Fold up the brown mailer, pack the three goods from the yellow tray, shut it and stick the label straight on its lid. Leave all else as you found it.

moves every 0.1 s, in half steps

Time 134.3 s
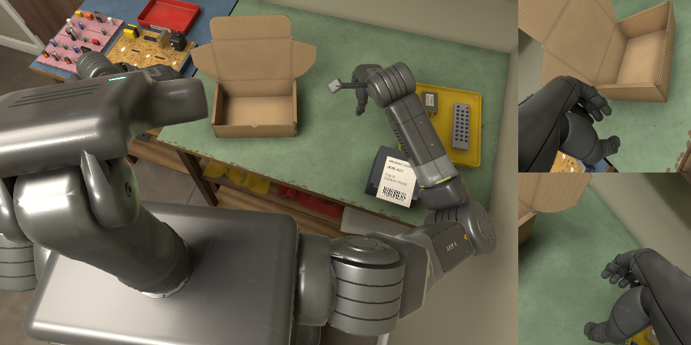C565 R553682384499600506511494599066t515506624i521587625m504587625r487588622l473588609e582662290 L433679386507600505422508437030t515476624i521431625m504431625r488430622l472428610e356653318

R570506516499580502500 L438492478497432501500
R570508516502580501500 L441492479499436502500
R570508516502578501500 L462494486499456502500
R570506516500578500500 L483496495
R570506516499578502500
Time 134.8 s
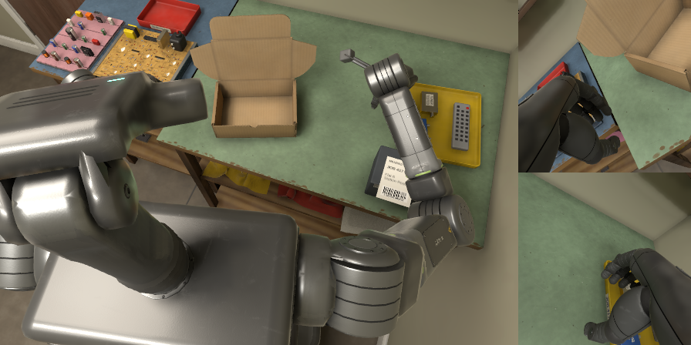C565 R570684388501600507568494573066t515506624i521587625m504587625r487588622l473588609e576665296 L421678382503600507455508411030t515476624i521431625m504431625r488430622l472428610e349651310

R570508518499578502500
R570508518500578500500
R570506516500580500500
R570506516500580500500
R570506516499578502500
